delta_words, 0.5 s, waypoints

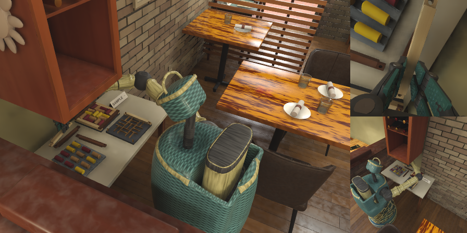R -588 1113 1198, -7 100 4, -96 -8 28, 19. Base. Camera 1202, 3 64 77, 100 -5 0

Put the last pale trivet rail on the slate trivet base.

R right 130 down 2 away 18 tipaway 1 ccw 36 tipright 3 close 9 B500500500
